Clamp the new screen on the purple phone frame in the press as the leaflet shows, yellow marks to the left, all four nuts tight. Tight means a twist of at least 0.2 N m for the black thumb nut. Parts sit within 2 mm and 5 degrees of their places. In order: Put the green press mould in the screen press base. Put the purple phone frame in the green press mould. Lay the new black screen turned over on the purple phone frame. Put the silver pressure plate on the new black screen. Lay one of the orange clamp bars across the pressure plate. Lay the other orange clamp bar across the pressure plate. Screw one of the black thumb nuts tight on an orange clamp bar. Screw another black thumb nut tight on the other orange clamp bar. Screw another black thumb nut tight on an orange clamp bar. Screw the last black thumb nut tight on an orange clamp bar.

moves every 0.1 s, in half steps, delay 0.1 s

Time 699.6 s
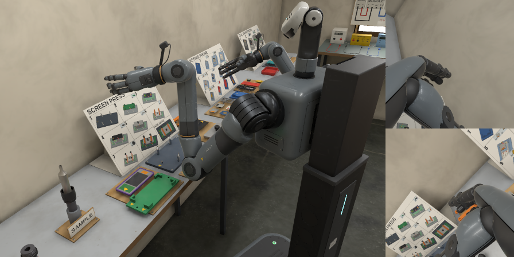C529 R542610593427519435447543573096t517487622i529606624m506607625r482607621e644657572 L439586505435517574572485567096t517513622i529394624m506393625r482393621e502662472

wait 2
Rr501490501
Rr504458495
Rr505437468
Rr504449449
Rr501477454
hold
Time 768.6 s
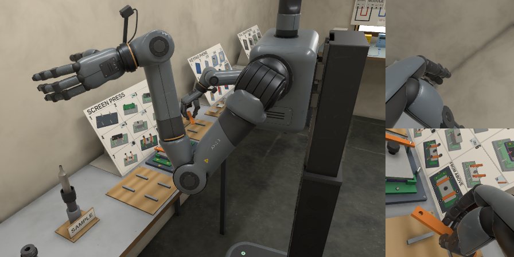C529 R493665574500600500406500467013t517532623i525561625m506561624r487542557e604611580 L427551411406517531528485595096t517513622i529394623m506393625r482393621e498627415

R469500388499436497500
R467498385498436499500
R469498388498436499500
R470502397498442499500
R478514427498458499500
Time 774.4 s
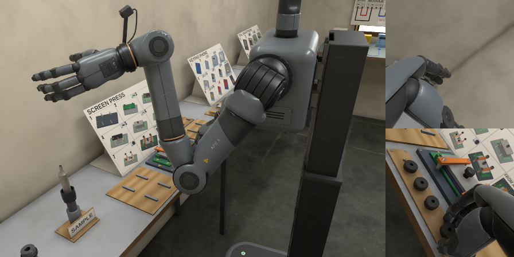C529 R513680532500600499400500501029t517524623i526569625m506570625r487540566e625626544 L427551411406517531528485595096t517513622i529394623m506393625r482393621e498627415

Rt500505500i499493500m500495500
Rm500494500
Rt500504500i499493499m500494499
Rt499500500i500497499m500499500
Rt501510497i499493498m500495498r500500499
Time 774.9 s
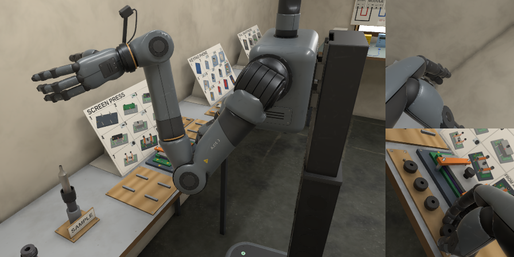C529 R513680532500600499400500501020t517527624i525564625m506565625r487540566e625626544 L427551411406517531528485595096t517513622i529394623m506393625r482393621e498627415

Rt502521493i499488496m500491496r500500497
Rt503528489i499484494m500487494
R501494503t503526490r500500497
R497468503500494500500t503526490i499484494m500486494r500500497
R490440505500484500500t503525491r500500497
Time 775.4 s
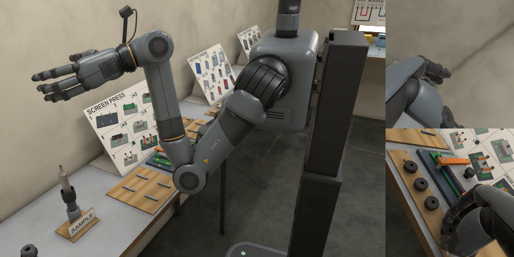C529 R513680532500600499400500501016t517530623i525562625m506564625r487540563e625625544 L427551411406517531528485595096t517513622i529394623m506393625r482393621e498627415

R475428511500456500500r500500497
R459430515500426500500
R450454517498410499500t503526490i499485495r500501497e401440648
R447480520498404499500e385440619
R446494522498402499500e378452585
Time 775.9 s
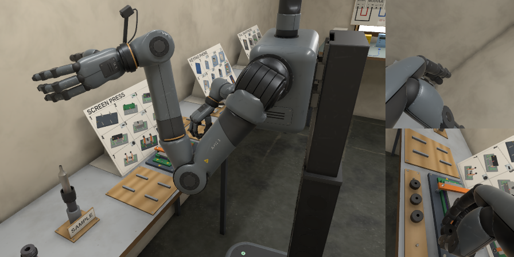C529 R506664534500600500413500451016t517530623i525562625m506564624r487540559e611616573 L427551411406517531528485595096t517513622i529394623m506393625r482393621e498627415

R447496520498402499500r500501499e372472552
R445494517498402499500e367488524
R446496515498402499500
R446498515498402499500
R448498516498402499500
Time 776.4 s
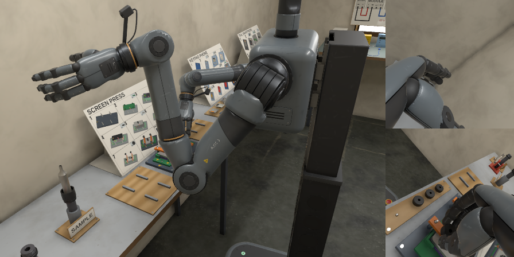C529 R491664540500600500488500401016t517530623i525562625m506564624r487542557e576609585 L427551411406517531528485595096t517513622i529394623m506393625r482393621e498627415

R448498516500402500500
R449500514500402500500
R449500512500402500500e378454454
R451500513502406501500e387428459
R463506515502432501500e416438467
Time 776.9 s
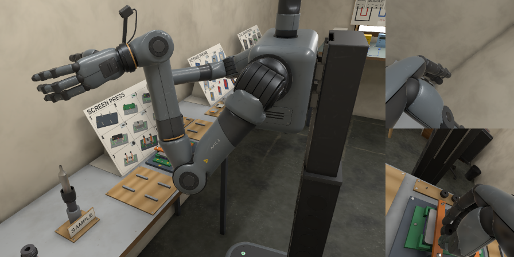C529 R476664545500600499578499438016t517530623i525562625m506564624r487542557e535598574 L427551411406517531528485595096t517513622i529394623m506393625r482393621e498626415

R477516511503458499500e452472469
R490516505502478501500
R495508502501490503500
hold
hold
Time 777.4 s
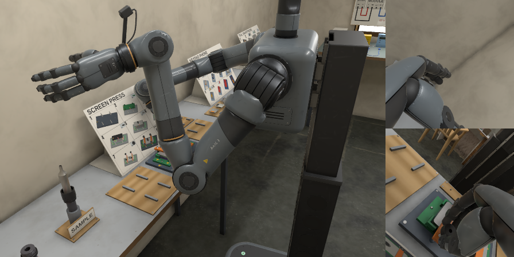C529 R471667547500600499593499464016t517530623i525562625m506564624r487542557e528595569 L427551411406517531528485595096t517513622i529394623m506393625r482393621e498627415

hold
R502506501
R502510501501498498500
R502514501
R500516500
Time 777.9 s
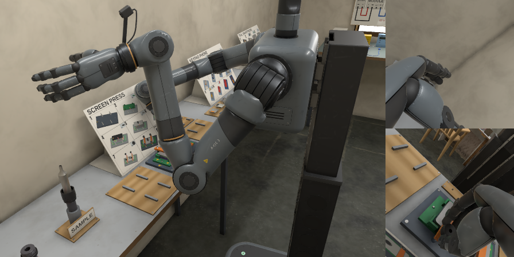C529 R471669547501600500594499465016t517530623i525562625m506564624r487542557e528595568 L427551411406517531528485595096t517513622i529394623m506393625r482393621e498627415

hold
hold
hold
hold
hold
R501500498499524502500
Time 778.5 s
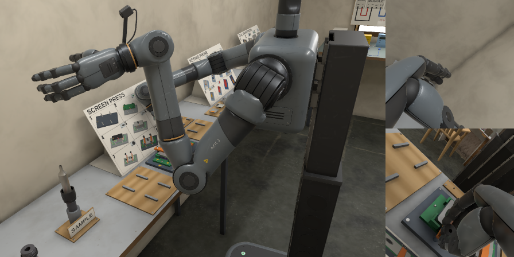C529 R471670547501600500594499465016t517530623i525562625m506564624r487542557e528596568 L427551411406517531528485595096t517513622i529394623m506393625r482393621e498627415

R501498498499552502500
R501498498500580500500
R501500498500600500500e559510550
R501500498499610502500
R501500498499612502500
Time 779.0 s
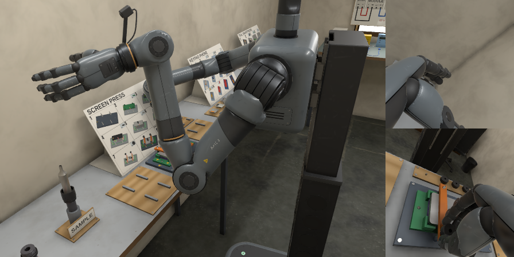C529 R472670546500600500541500409016t517530623i525562625m506564624r487542557e542599579 L427551411406517531528485595096t517513622i529394623m506393625r482393621e498627415

R500500500500610500500e593506551
R498500499500610500500
R497500501500606500500
R499500502499602502500
R499502502499598502500e579526504
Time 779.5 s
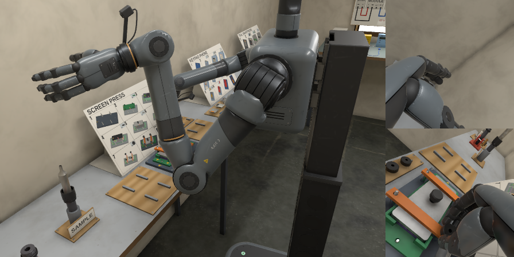C529 R472670545502600500443501418016t517530623i525562625m506564624r487542557e566600590 L427551411406517531528485595096t517513622i529394623m506393625r482393621e498627415

R499500502499596502500
R499500502502596501500e560566468 L499500502
R499502502502600501500
R501502503502606501500
R501500503504612499500
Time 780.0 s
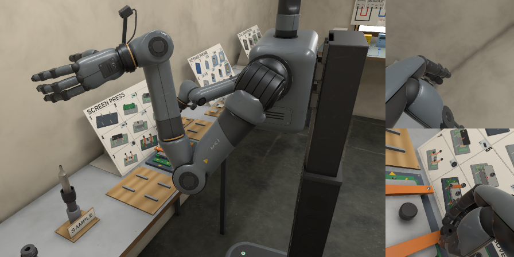C529 R471670545500600498400500498016t517530623i525562625m506564624r487542557e580618578 L427551411406517531528485595096t517513622i529394623m506393625r482393621e498627415

R501500504504614499500 L502500501
R501502504503612499500e463564405
R501500504503612499500
R503500503503612499500
R503500503503594499500e436518421
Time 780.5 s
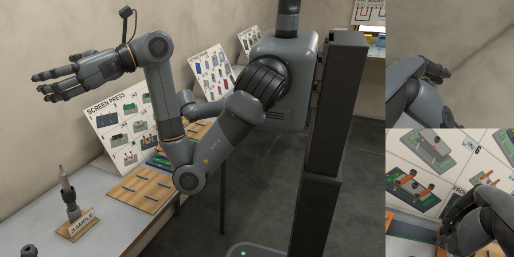C529 R471670546499600498442501581016t517530623i525562625m506563624r487542557e573633557 L427551411406517531528485595096t517513622i529394623m506393625r482393621e498627415

R504500501503550499500 L501498503
R504500501501514498500
hold
R504500499501498498500 L504498499
hold
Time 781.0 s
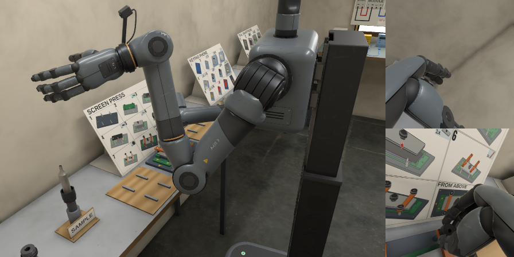C529 R471670546499600499472500596016t518530623i525562625m506563624r487542557e564636546 L427551411406517531528485595096t517513622i529394623m506393625r482393621e498627415

hold
R504500501498496499500t501516495i499490497m500492497
R504500501498492499500t500503500i500498500m500499500
R504500501500476500500t500499500i500501500m500501500 L504498501
R504500501501456498500t500499500i500501500m500502500
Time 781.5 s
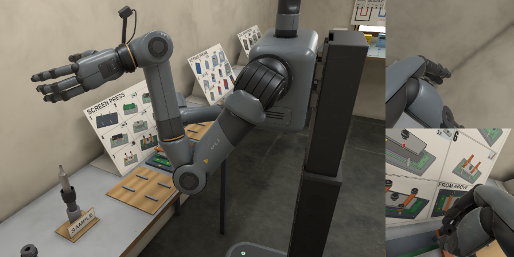C529 R471670546499600499468500595019t518528624i525563626m506564625r487542557e565636547 L427551411406517531528485595096t517513622i529394623m506393625r482393621e498627415

R504500501499426497500t499499499i500502499
R503502499498398499500t499499500i500502500m500503500e562468591
R503502499497386501500t499498500i500504500m500503500
R503500499498384499500t500497500
R501498496498386499500t500499500e524424597
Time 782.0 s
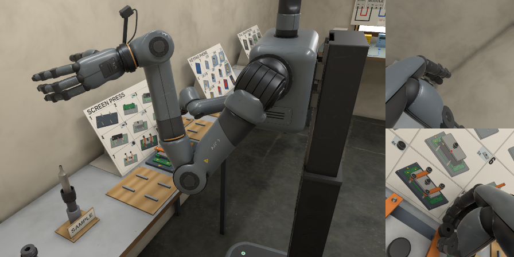C529 R472670546501600500405501532027t517524623i525568625m506568625r487542557e579626570 L427551411406517531529485595096t517513622i529394623m506393625r482393621e498627415

R501498496497386501500i500502500r500500501
R501498496496390501500i500501500r500499505
R500498500496398501500r500498506
R501498503496404501500t499501500m500501500r500498506e448424541
R501498503498406499500i500499499r500500505
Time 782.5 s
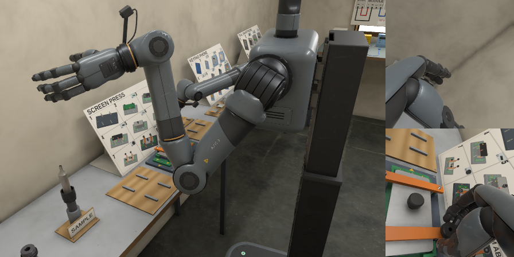C529 R472670546501600501422502438028t517524623i526569625m506568625r487540563e572603589 L427551411406517531528485595096t517513622i529394623m506393625r482393621e498627415

R501496498498402499500
R499496496496396501500r500500502
R499496497496390501500
R499496497496386499500
R499496497498386499500
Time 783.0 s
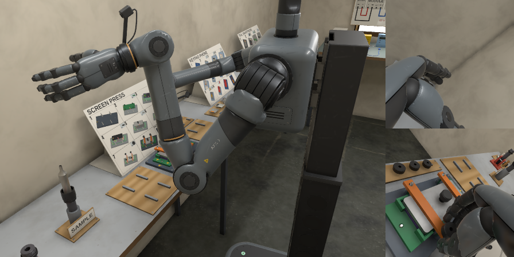C529 R472670546500600501498501400027t517525623i525568624m506569625r487540566e555600586 L427551411406517531528485595096t517513622i529394623m506393625r482393621e498627415

R499496497498386499500
R499498497499386497500
R499498497500386500500
R499498497500406500500
R499498497499448497500
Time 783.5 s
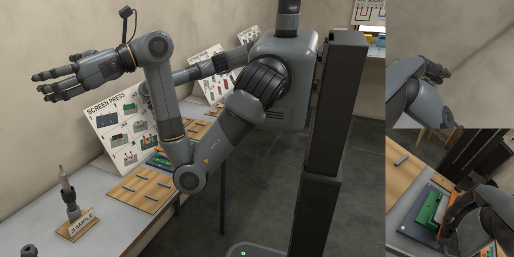C529 R472670546500600500586500449027t517525623i525568624m506569625r487540566e532598571 L427551411406517531528485595096t517513622i529394623m506393625r482393621e498627415

hold
R500500500500498500500
hold
R500500500t500504500i500497500m500495500
R500500500499502502500t500505500i500496500
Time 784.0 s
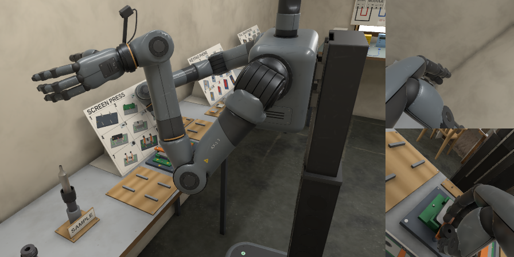C529 R472670546501600500592499462027t517525623i525568624m506569625r487540566e529597568 L427551411406517531528485595096t517513622i529394623m506393625r482393621e498627415

R500500500499510502500m500495500
R502500501500526500500t500499500i500496500m500497500e510498514
R502500501500550500500t501508498i500498499m500496498
R502500501500582500500t502520494i499493498m500492496r500500497
R500502500500604500500t503528490i499490496m500488494
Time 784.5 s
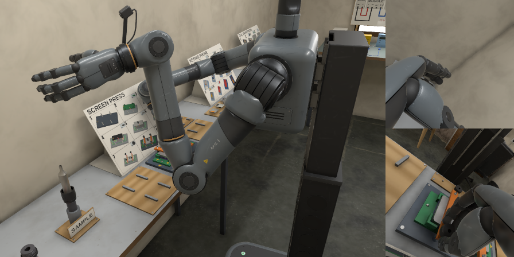C529 R472670546500600500577500436019t516528623i525564624m506564624r487540566e531597571 L427551411406517531528485595096t517513622i529394623m506393625r482393621e498627415

R503500499499610502500t503526491i499490497r500500497e581508559
R503500499499610502500i499489497m500488495r500500497
R503500499499612502500t503524491r500500497
R500500500499610502500t503523492i499490497r500500497
R500500500499604502500t503521493i499491497m500489496r500500497
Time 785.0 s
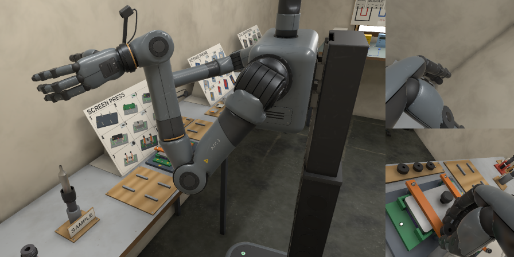C529 R472670546501600501473501404017t516530623i525564624m506564624r487540561e559600587 L427551411406517531528485595096t517513622i529394623m506393625r482393621e498627415

R500500500499598502500t503520493e581514515
R500502500499596502500t503518494i499492497m500490496r500501498e577534497
R500500500499594502500
R501500498501596503500t502517495i499492498r500501499e559568463
R501502498501602503500r500501499
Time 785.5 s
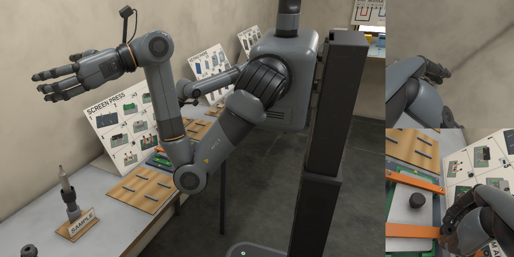C529 R472670546501600500407501463017t517530623i525564624m506564624r487541558e577610585 L427551411406517531528485595096t517513622i529394623m506393625r482393621e498627415

R500500500501608503500t502519494i499491498r500501499
R498500499502612501500
R498502499502612501500t501518494r500501499
R499500502504612501500t501517495m500491497
R499500502503614499500t501516495i499492498e440546403
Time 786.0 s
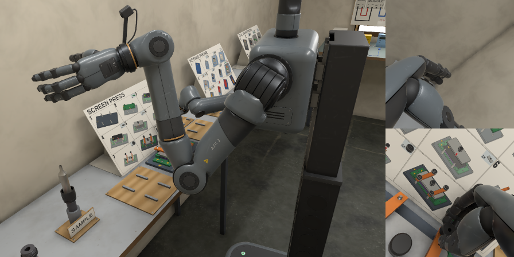C529 R471670546500600498415501553017t517530623i525564624m506564624r486542556e579629566 L427551411406517531528485595096t517513622i529394623m506393625r482393621e498627415

R499500502503612499500
R500500500503584499500t501516495i499493498m500492497
R502500501503540499500t501516495i500494498m500493497 L501498503
Rt501515496
Rt501514496 L503498503
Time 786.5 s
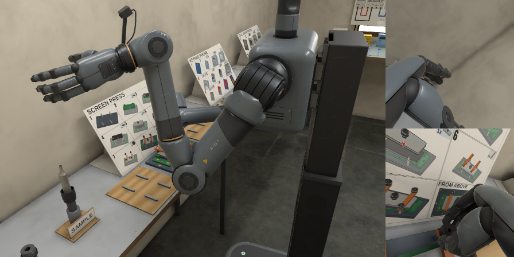C529 R471670546500600499472500596017t517530623i525564624m506563625r486543556e565636545 L427551411406517531528485595096t517513622i529394623m506393625r482393621e498627415

R502500501 L502500501
Rt501508498i500497499m500497499
R502500501500498500500t500501500i500501500m500500501
R502500501500486500500t500499500m500501500 L502498501
R502500501500468500500t500499500i500501500m500501500
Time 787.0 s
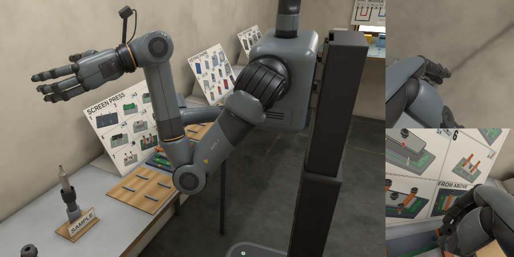C529 R471670546500600500470500595020t517528624i525565624m506564625r486543556e565636545 L427551411406517531528485595096t517513622i529394623m506393625r482393621e498627415

R501500503500442500500t500498500i500502500m500502499e540488556
R500500500498412499500t500498500i500503500m500503500
R502500501498394499500t499498500m500503500
R503500499498386499500i500501500e555446599
R503498499497386501500r500498504
